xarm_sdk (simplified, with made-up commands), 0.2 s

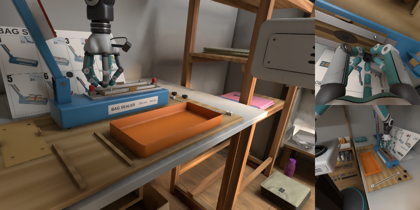R 627 235 114, -1 0 -100, 52 85 -1, 36, tips 0 -26 146, 24 -8 146, 15 21 147, -15 21 146, -24 -8 147. Base. Camera 34 494 264, 72 -61 -33, -63 -78 6
arm.set_servo_cartesian([627.3, 234.5, 113.9, -179.7, -0.1, 148.5])
arm.set_gripper_position(192)
arm.move_thumb(0.0, -25.9, 146.2)
arm.move_index(24.2, -7.7, 146.3)
arm.move_middle(15.0, 20.9, 146.6)
arm.move_ring(-15.2, 20.9, 146.1)
arm.move_little(-24.3, -7.8, 146.7)
base.move(0.0, 0.0, 0.0)

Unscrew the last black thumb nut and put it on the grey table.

arm.set_servo_cartesian([627.4, 233.6, 113.7, -179.6, -0.1, 121.5])
arm.set_gripper_position(194)
arm.move_thumb(0.0, -26.0, 146.2)
arm.move_index(24.3, -7.9, 146.3)
arm.move_middle(15.3, 21.2, 146.7)
arm.move_ring(-15.7, 21.1, 145.9)
arm.move_little(-24.5, -7.9, 146.8)
base.move(0.0, 0.1, 0.0)
